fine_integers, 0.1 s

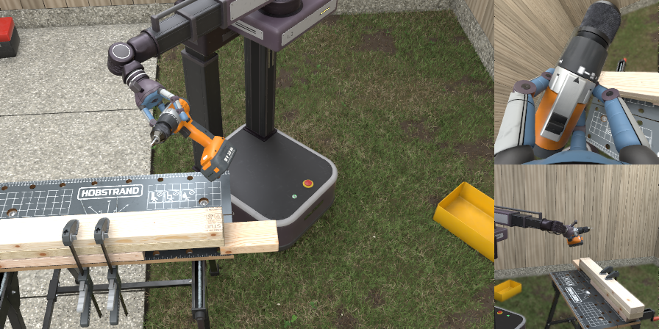R 234 -666 1128, 92 -10 -38, -39 -39 -84, 30, tips 0 -42 152, 6 13 148, -5 11 146. Camera 1116 -1350 2145, -46 51 -73, 75 66 -1
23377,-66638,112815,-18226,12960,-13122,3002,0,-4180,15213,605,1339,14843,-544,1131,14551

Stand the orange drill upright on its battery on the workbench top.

22589,-63662,111423,-20375,11720,-13321,1505,0,-2654,14945,2,-681,14119,-128,-542,13999
